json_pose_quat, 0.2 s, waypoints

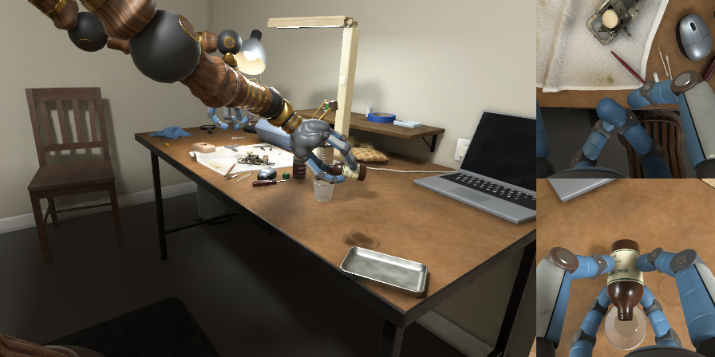R 911 -171 98, 60 -50 -63, -79 -24 -56, 46, tips 0 -33 178, 32 0 179, 0 33 178, -33 0 179. L 783 247 147, 0 0 -100, 72 -69 0, 13, tips 0 16 163, 145 0 158, 0 -16 163, 26 0 137. Camera 197 -811 398, 54 77 -34, 82 -57 2
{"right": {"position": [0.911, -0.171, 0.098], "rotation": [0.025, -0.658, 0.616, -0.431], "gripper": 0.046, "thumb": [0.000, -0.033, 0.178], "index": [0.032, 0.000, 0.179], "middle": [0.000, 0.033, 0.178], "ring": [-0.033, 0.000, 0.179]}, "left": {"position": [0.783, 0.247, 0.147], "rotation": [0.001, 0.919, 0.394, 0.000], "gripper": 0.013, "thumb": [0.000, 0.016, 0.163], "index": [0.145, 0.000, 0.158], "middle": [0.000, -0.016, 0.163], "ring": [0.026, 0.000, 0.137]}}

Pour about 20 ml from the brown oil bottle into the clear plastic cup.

{"right": {"rotation": [0.021, -0.661, 0.615, -0.430], "gripper": 0.031, "thumb": [0.000, -0.021, 0.173], "index": [0.014, 0.000, 0.170], "middle": [-0.001, 0.015, 0.171], "ring": [-0.015, 0.001, 0.171]}, "left": {"position": [0.783, 0.246, 0.147], "rotation": [0.001, 0.920, 0.393, 0.002], "index": [0.146, 0.000, 0.158], "middle": [0.000, -0.016, 0.162], "ring": [0.027, 0.000, 0.127]}}
